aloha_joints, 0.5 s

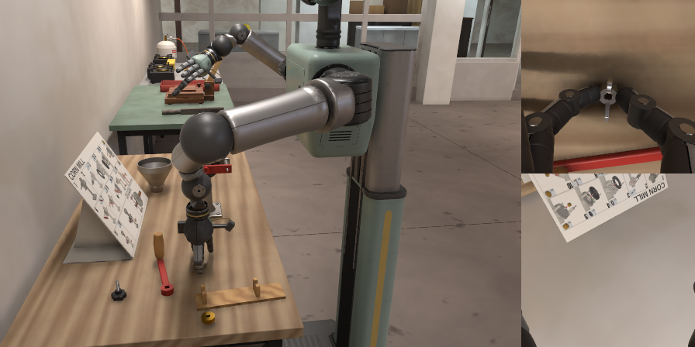R joints 134 112 -100 124 -66 23 28, 460 -407 415, 68 52 -51, -24 82 52, 126, tips 0 -86 138, 23 83 141, 0 84 141, -23 84 141. L joints 85 29 -116 112 -65 -14 75, 413 126 19, 0 0 -100, 11 99 0, 12, tips 0 16 145, 23 -85 142, 0 -14 147, -23 -87 141. Torso joints 714. Base. Camera 406 1207 696, -13 -92 -36, -99 14 1
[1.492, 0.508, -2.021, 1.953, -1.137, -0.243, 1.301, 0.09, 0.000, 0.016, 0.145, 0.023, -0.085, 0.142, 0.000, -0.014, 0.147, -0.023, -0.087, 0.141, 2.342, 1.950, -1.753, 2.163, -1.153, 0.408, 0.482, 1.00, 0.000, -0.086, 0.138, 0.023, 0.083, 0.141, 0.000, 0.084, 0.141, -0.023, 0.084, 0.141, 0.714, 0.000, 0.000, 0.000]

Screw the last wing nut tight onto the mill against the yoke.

[1.569, 0.526, -1.953, 2.055, -1.171, -0.138, 1.390, 0.00, 0.000, 0.007, 0.141, 0.023, -0.089, 0.140, 0.000, 0.002, 0.140, -0.023, -0.079, 0.144, 2.343, 1.948, -1.752, 2.163, -1.155, 0.409, 0.484, 1.00, 0.000, -0.086, 0.139, 0.023, 0.084, 0.141, 0.000, 0.084, 0.141, -0.023, 0.084, 0.140, 0.713, 0.000, 0.000, 0.000]
